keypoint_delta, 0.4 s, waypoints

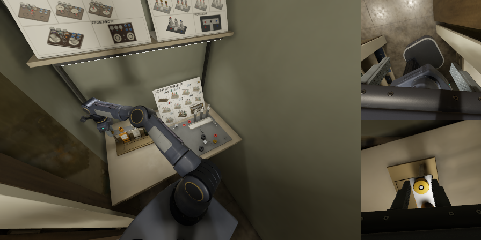R -450 638 460, 1 100 -1, -29 1 96, 37. L -410 389 -215, 0 100 0, -19 0 98, 110. Base. Head -45 48. Camera 779, 0 75 66, 100 0 0

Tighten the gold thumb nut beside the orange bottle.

R500499500536501534463501466 L502500500500499500497499500 B500500500
